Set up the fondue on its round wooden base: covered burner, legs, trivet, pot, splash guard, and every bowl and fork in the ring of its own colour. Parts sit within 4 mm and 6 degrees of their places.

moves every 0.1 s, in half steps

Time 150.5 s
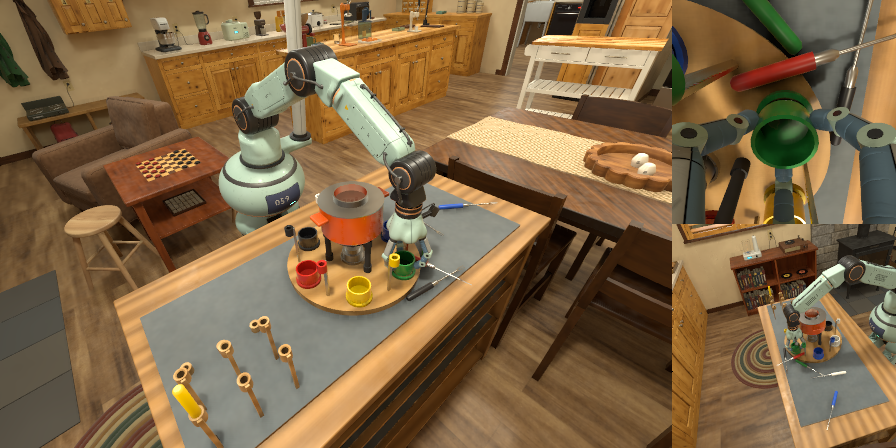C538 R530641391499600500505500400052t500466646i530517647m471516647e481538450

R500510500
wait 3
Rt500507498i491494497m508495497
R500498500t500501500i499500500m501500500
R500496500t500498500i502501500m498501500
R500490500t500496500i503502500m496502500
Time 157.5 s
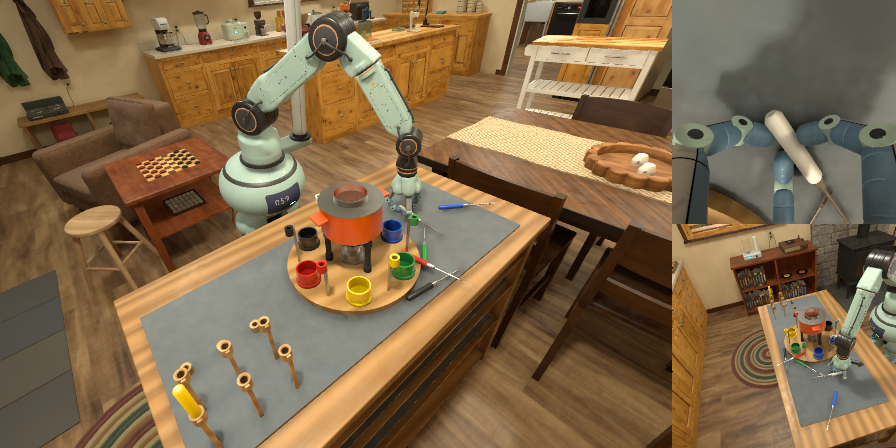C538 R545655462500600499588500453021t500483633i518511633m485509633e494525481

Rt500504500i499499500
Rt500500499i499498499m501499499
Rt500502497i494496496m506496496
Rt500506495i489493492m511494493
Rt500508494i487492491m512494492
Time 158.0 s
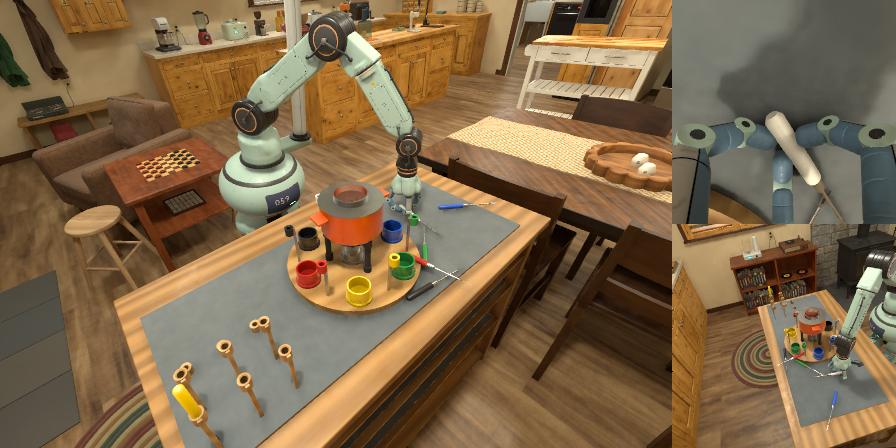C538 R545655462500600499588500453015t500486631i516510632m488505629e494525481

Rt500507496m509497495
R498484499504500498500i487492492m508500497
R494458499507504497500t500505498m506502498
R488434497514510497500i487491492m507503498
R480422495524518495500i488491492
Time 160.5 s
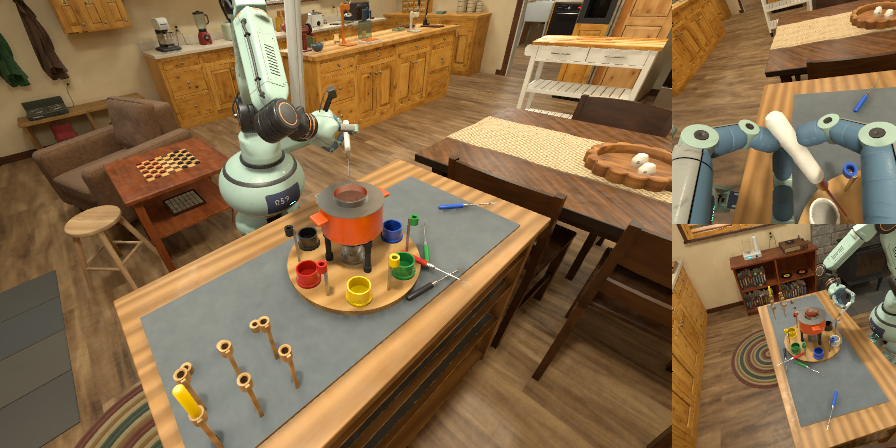C538 R498578455562538569537563432012t500488630i517510632m490503630e443497474

R447468468532520493500
R452468464532520493500
R456476464530520492500
R458488468530520492500i489491492m507502496
R459500475530520492500
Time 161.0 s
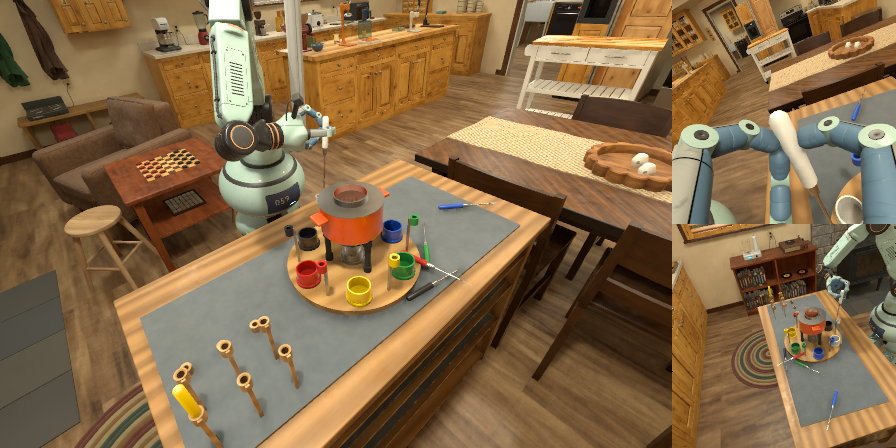C538 R485571446577513563531578446011t500488630i516511632m490501629e437499467

R459510483529520494500
R464518490524516495500
R470522496518512497500i489490492
R479516499511508497500
R493508500505504499500
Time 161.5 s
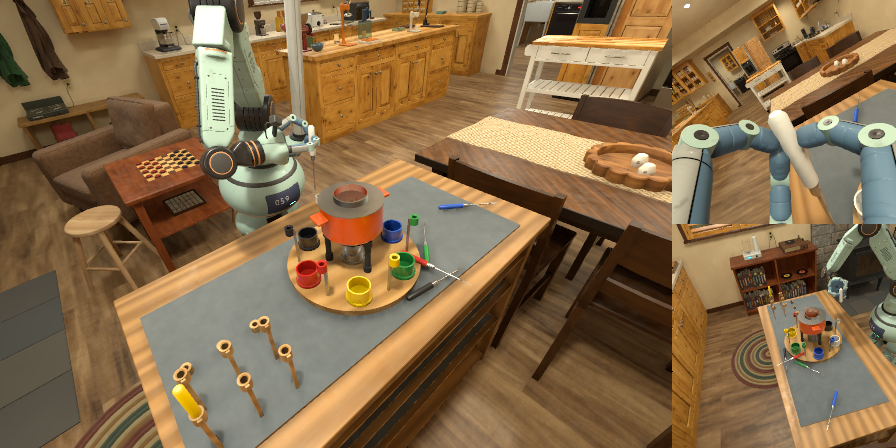C538 R478575443584500554528586457011t500488630i517510632m491501628e432504459

R500502500i489490492m507503497
hold
hold
R503502495
R508502491
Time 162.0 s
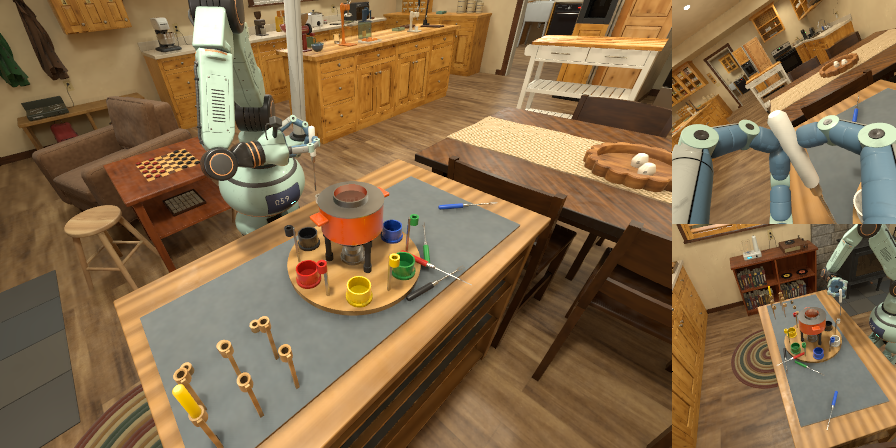C538 R478575443584500554528586457011t500488630i517510632m491501629e432504458

R512502488t500505497i489489492m507504498
R512502488
R508504491
R507508492
R504512498
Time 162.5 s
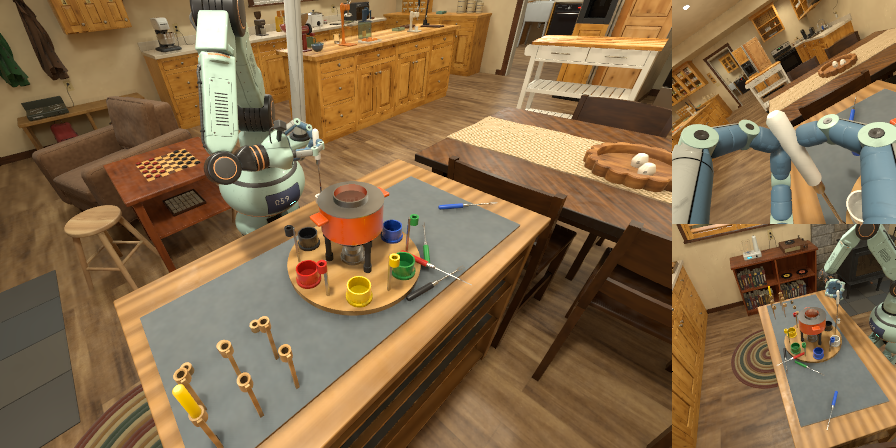C538 R481576440584500554528586457011t500488630i517509632m491502629e433506456

R500516500
R499518502
R499518502
hold
Ri484495491m506505497
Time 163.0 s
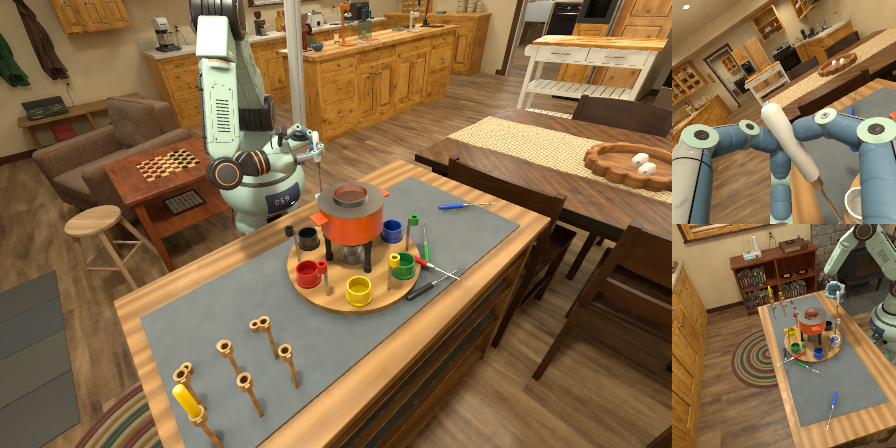C538 R480579440584500554528586457012t500488630i521504632m491501629e433508454

hold
Ri483497491
R501502498
R500486500
R500470500
R500474500
hold
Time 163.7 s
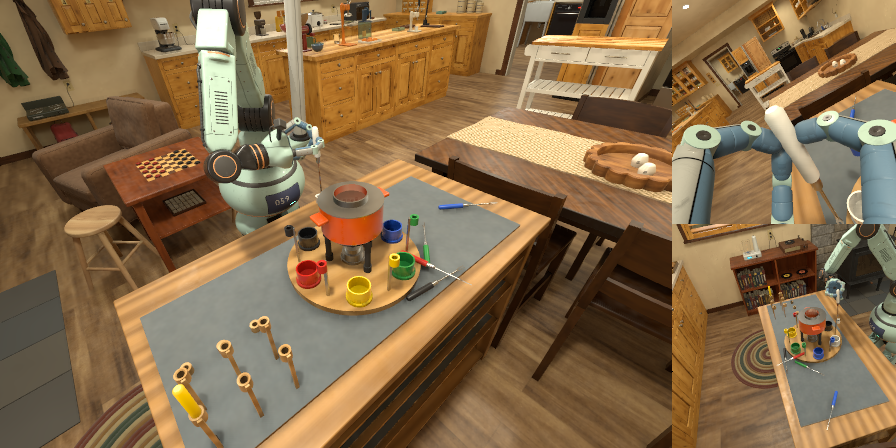C538 R480575440584500554528586457011t500490630i519507632m491503629e433505457

hold
Rt500503497i483495490m507503497
R499500502
R493502503
R489504503
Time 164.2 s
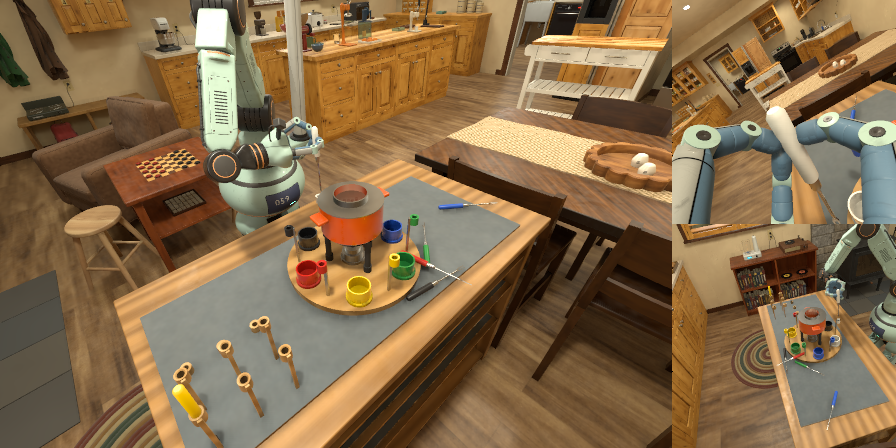C538 R480575441584500554528586457011t500490630i519508632m491503629e433505457

R492510502
R496514502
R499516502
R499518502
R499518502
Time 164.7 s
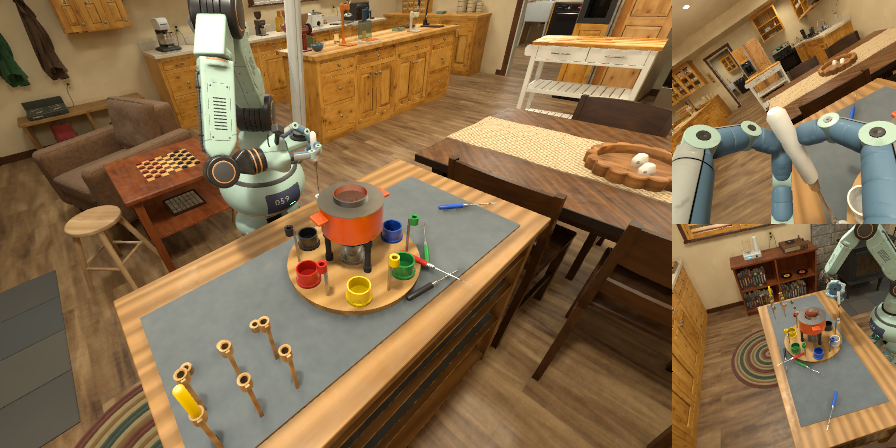C538 R479579441584500554528586457011t500490629i519508632m491503629e432507455

R500516500
R500512500t500502498i483495490m507505498
hold
hold
Rt500502499m506506499
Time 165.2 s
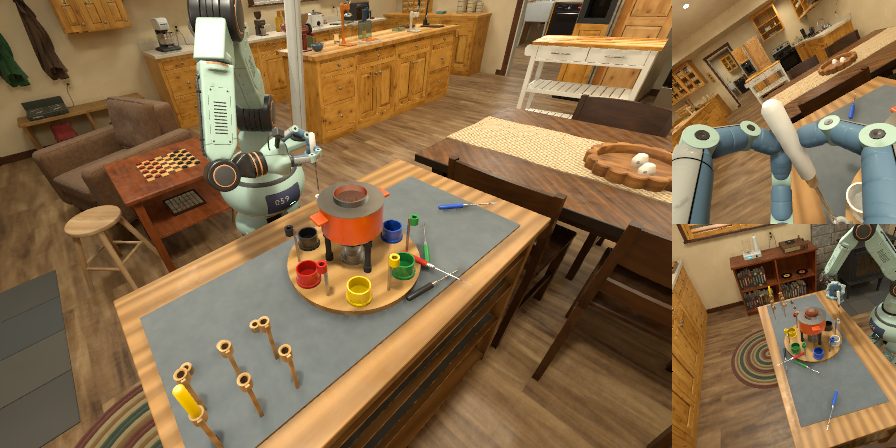C538 R478581441584500554528586457010t500490628i517511632m492502628e432508454

R502500501
R502484501i485492489
R500468500
R500474500t500501500
Ri486490489
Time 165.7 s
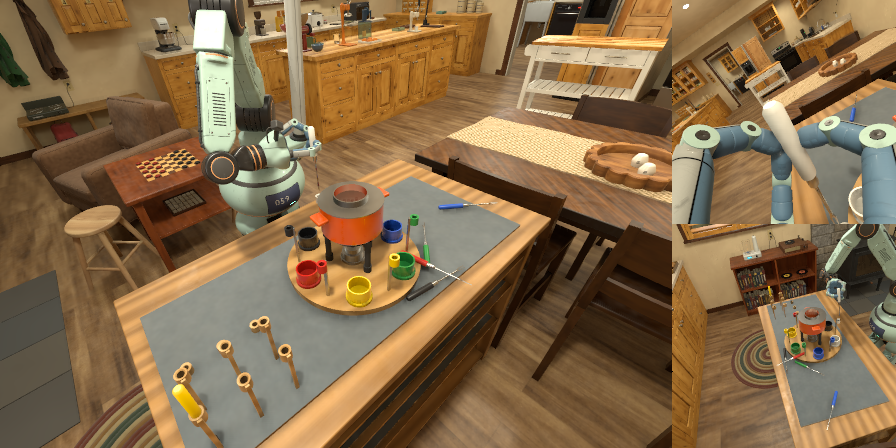C538 R479576441584500554528586457010t500490628i517511632m491503629e432505457

hold
Rm506506499
hold
R499502495
R499504490
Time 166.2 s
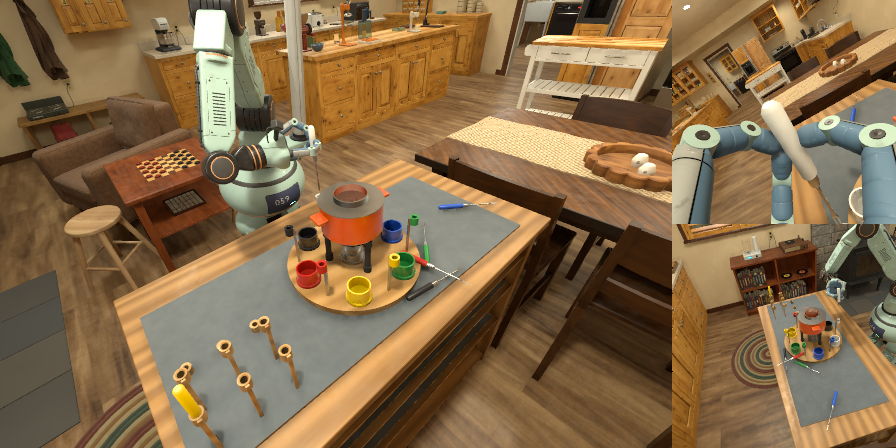C538 R479576441584500554528586457010t500490629i517511632m492503629e432506456

R499506490
R500508493
R499512497
R500514500
R499516502
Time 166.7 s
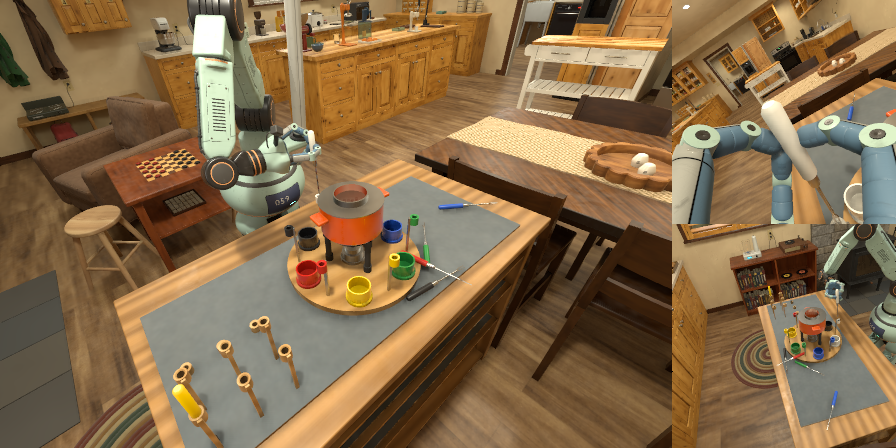C538 R478579439584500554528586457010t500490629i517511632m492503629e432508454

R501516503
R501514503i485490488
R501514503
hold
hold
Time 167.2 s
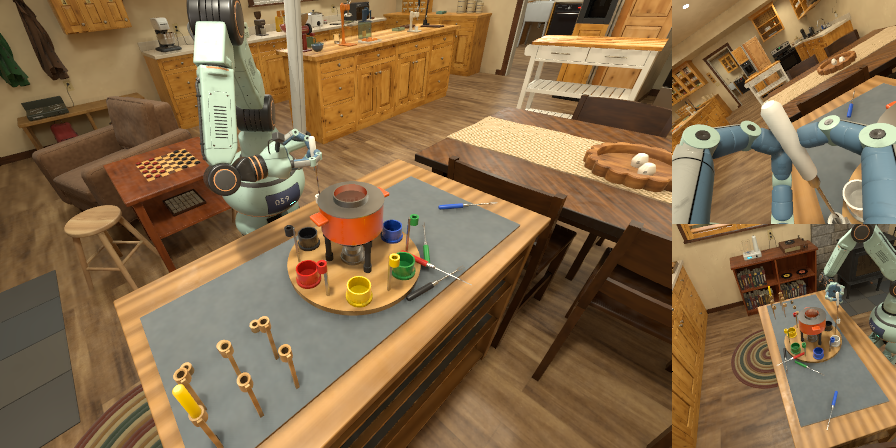C538 R478583440584500554528586457010t500490629i517511632m492503629e432510452

hold
R500512512493500500500
R499524521486500501500
R499530521486500501500t500501500i485489487
R500536516490498501500
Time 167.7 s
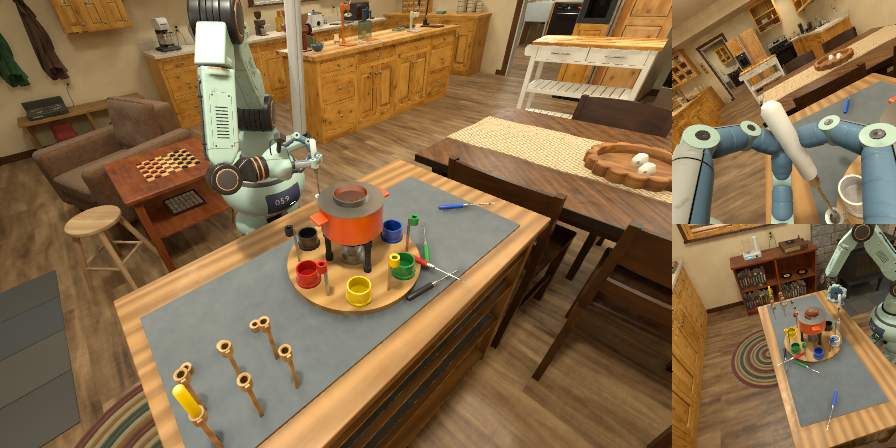C538 R478587443584504553527582450010t500490629i517511632m492503629e432509452

R500554507
R502568501499500502500
R501568498
R500558500
R500546500
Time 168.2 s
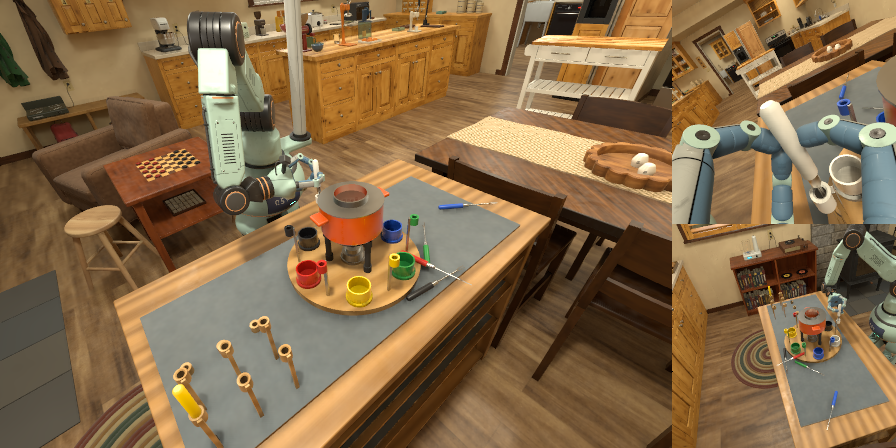C538 R479603444584505554527582449010t500490629i517510632m492503629e433519442

R500534500
R500528500
R500524500
R500514500
hold
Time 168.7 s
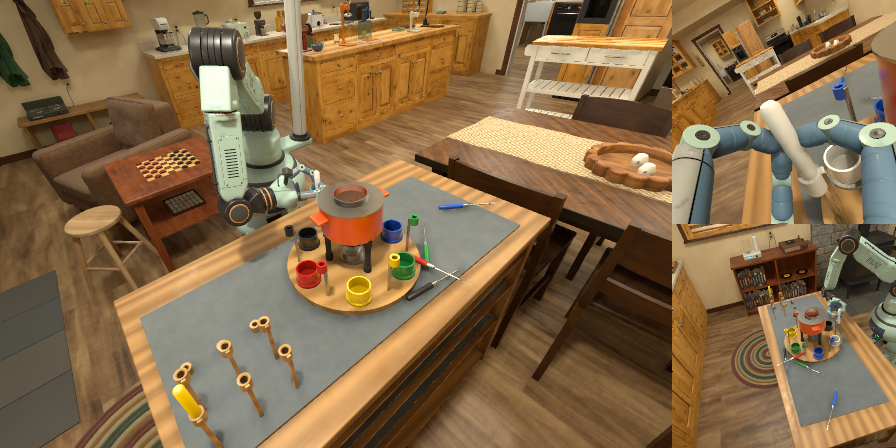C538 R479610444584506554527582449010t500489629i517510632m492503629e433525438

hold
Rt500501500i492494494m502502500
Rt500500501i499500500m500499500
Rt500498500i501501500m498501500
R496498495t500496500i503502500m496503500
